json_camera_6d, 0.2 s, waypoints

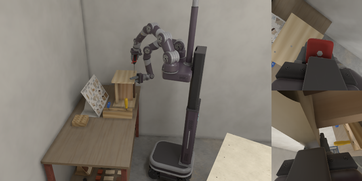R -44 -102 2103, -87 22 -44, 0 89 45, 22. L -13 -323 2171, -14 64 76, 94 -15 30, 46. Base. Camera 1908, 0 -89 -45
{"right": {"position": [-0.044, -0.102, 2.103], "rotation": [-0.491, -0.395, 0.777, 0.002, 0.891, 0.454], "gripper": 0.022}, "left": {"position": [-0.013, -0.323, 2.171], "rotation": [-0.301, -0.757, 0.580, 0.944, -0.147, 0.296], "gripper": 0.046}, "base": [0.000, 0.000, 0.000]}

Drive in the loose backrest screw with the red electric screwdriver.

{"right": {"position": [-0.043, -0.104, 2.102], "rotation": [-0.492, -0.405, 0.771, 0.003, 0.885, 0.466], "gripper": 0.000}, "left": {"position": [-0.012, -0.318, 2.173], "rotation": [-0.276, -0.757, 0.592, 0.951, -0.127, 0.281], "gripper": 0.036}, "base": [0.000, 0.000, 0.000]}
